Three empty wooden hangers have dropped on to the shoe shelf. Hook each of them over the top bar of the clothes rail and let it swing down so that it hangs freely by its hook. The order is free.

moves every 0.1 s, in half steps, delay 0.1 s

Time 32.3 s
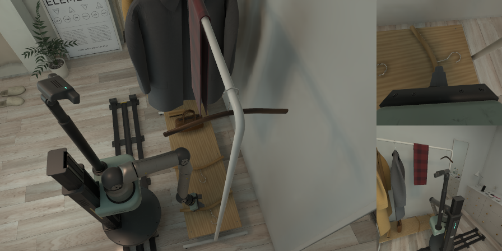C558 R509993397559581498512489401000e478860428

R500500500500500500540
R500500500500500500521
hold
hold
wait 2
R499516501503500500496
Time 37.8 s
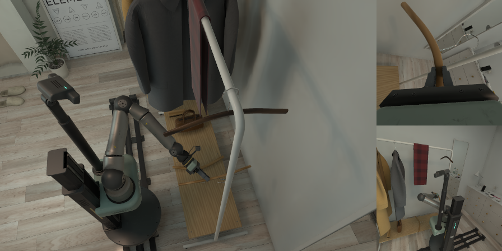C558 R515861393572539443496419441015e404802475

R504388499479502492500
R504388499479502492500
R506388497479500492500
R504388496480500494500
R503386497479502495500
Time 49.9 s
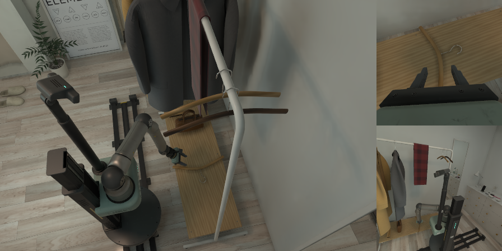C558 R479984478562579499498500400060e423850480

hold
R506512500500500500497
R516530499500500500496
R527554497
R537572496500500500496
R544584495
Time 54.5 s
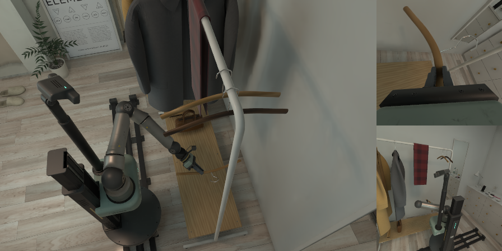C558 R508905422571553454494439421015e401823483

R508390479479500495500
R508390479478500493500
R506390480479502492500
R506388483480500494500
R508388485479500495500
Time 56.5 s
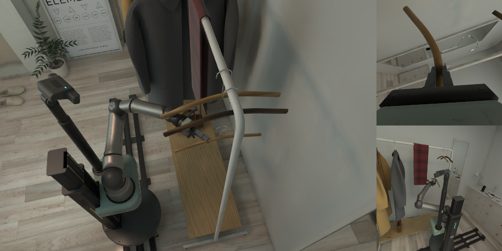C558 R514780409575494434481403487015e392818482

R501386499480498494500e522464488
R503388500483498494500e519460485
R503388500486500497500e521452481
R503388500490500498500
R500390500494500497500
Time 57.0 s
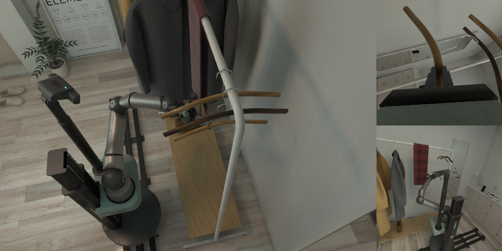C558 R515749409575481436478403503015e398806478

R500396500
R501404501497500497500
R503428500
R501454501
R499478501
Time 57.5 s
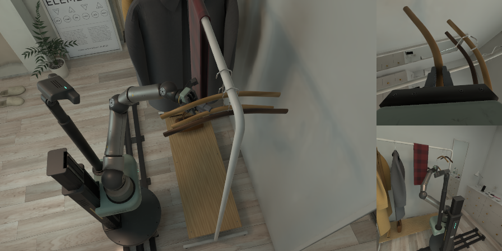C558 R515725409574479436477403505015e403792470

R500492500499498499500
hold
hold
R503482500
R506458500499500499500
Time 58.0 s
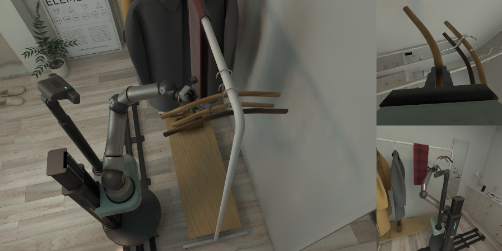C558 R515722409575478437476403505015e403790469

R507432499496500498500
R508412500
R510404499496500498500
R511404500e546456449
R513404502496500498500
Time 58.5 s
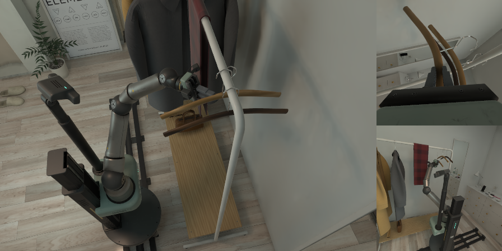C558 R517701409574476437476403508015e410780460

R513404502494498497500
R506412500
R499426499496498498500
R489446497496500498500
R478464496497500497500
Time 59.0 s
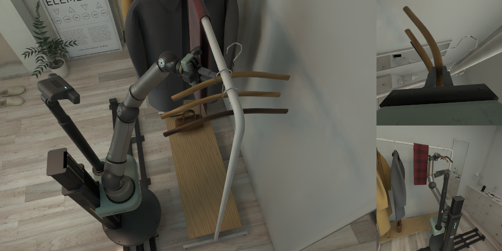C558 R519678409575474439475404511015e422768441

R472482496
R470492495
R472502496503500500500
R475510499507500502500
R477514502508500500500
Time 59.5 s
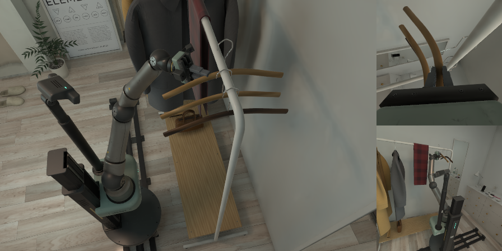C558 R511675408575474439475404510015e418765440

R482518501508500500500
R484520504510500502500
R488522505510500502500
R493524504510500502500
R496522504510500502500
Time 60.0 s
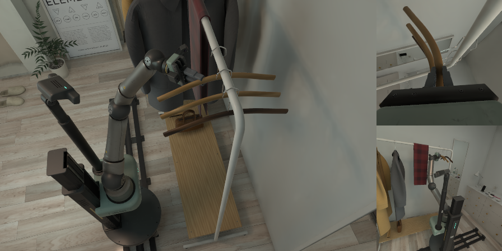C558 R507681409575481437477403502015e412766444

R498518504507500502500
R498512504506500500500
R499506501
hold
hold
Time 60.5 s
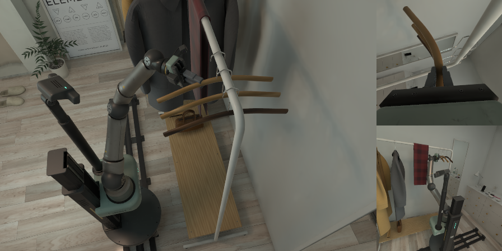C558 R506684409575485436478403496015e410767446

hold
R500500500500500500530
hold
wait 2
R496500504e505506506
R490502512e500508511
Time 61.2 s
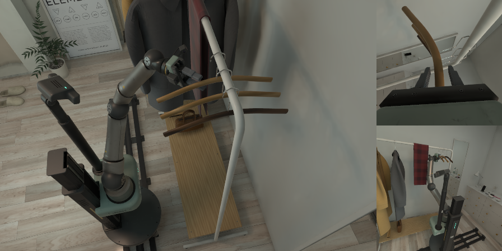C558 R506684409575485436478403496045e410767446

R479504525
R466506537
R464516544500502500506
R472530540e456518529
R489554526500500500507
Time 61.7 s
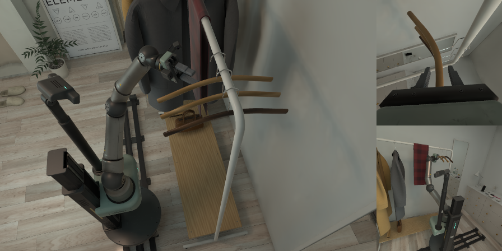C558 R500686417575485436478403496050e406770451

R508578512
R522594504500500500503
R523598498
R520582498
R516558499
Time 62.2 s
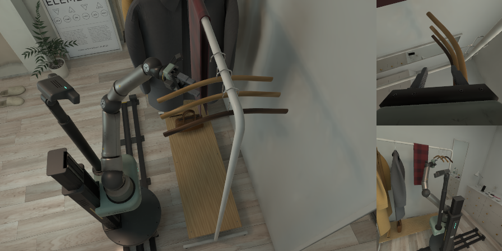C558 R502708420575485436477403496060e395782464

R509532498
R504514499
hold
hold
hold
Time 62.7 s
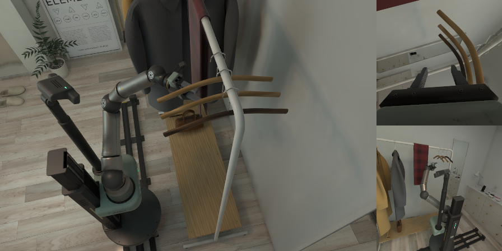C558 R504716420575485436477403496060e394787467

hold
hold
hold
hold
hold
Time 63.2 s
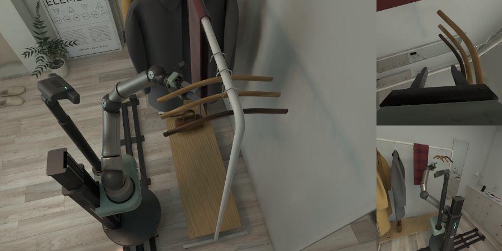C558 R504716420575485436477403496060e394786467

hold
hold
hold
hold
hold
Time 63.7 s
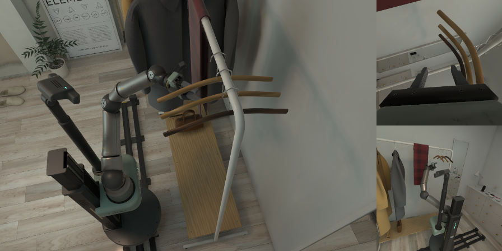C558 R504716420575485436477403496060e394786467

done
